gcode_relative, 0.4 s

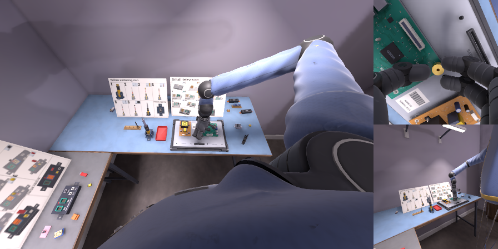R 507 -299 829, -2 0 -100, -49 87 1, 13, tips 0 -19 158, 15 17 160, -15 18 160. Base. Head -22 54. Camera 123 -35 1576, 54 -22 -81, -37 -93 0

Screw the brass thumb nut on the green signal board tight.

G91 G1 X2.2 Y2.8 Z-0.1 A0.6 B-0.2 C41.5 S13.7
